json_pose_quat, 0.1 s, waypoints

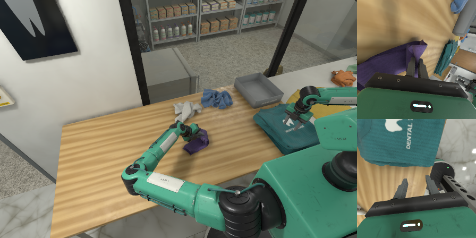R 420 -320 200, -1 0 -100, -94 -35 1, 49. L 610 114 58, 7 -75 -66, 4 -66 75, 9. Base. Camera -24 441 990, 64 -19 -74, -30 -95 -2
{"right": {"position": [0.420, -0.320, 0.200], "rotation": [0.001, 0.822, -0.570, -0.005], "gripper": 0.049}, "left": {"position": [0.610, 0.114, 0.058], "rotation": [0.412, 0.910, 0.034, 0.022], "gripper": 0.009}, "base": [0.000, 0.000, 0.000]}

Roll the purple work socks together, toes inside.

{"right": {"rotation": [0.006, 0.822, -0.569, -0.004]}, "left": {"position": [0.608, 0.127, 0.048], "rotation": [0.464, 0.882, 0.080, 0.040], "gripper": 0.006}, "base": [-0.001, 0.000, 0.000]}
